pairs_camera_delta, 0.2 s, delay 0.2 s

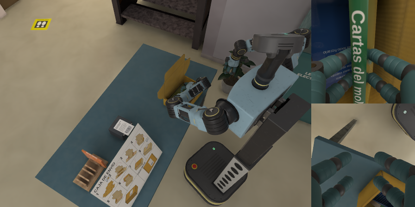R 492 -226 1480, -4 47 88, -9 88 -47, 28, tips 19 -22 131, 19 22 131, -19 22 131, -19 -21 131. L 203 -87 1529, -42 16 90, -67 -72 -18, 12, tips 18 13 130, 19 -16 131, -19 -16 132, -19 13 130. Base. Camera 2121, -4 -54 -84

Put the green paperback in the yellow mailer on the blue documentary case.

R: position x=-1 y=+0 z=+1 grip=+1 thumb thumb_x=+0 thumb_y=+0 thumb_z=-1 index index_x=+0 index_y=+0 index_z=+0 middle middle_x=+0 middle_y=+0 middle_z=+0 ring ring_x=+0 ring_y=+0 ring_z=+0 | L: position x=+9 y=+17 z=+14 rotation rx=-1.2 ry=+1.3 rz=-0.8 grip=+5 thumb thumb_x=+0 thumb_y=+4 thumb_z=+1 index index_x=+0 index_y=-3 index_z=-1 middle middle_x=+0 middle_y=-3 middle_z=-1 ring ring_x=+0 ring_y=+5 ring_z=+1 | base forward=+0 left=+0 turn_left=+0.0
